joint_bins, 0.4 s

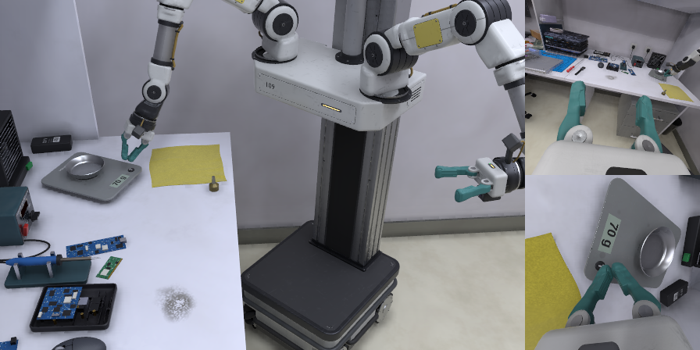R joints 28 48 10 113 27 -12 72, 496 -319 65, 47 -16 -87, 72 -50 48, 0. L joints 71 51 0 91 -110 -100 -149, 352 484 264, 76 -65 -7, -65 -76 -7, 72. Torso joints 659. Camera 1246 774 862, -64 -53 -56, -65 76 1

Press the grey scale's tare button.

133 144 132 120 122 121 128 0 128 128 128 128 128 128 128 255 128
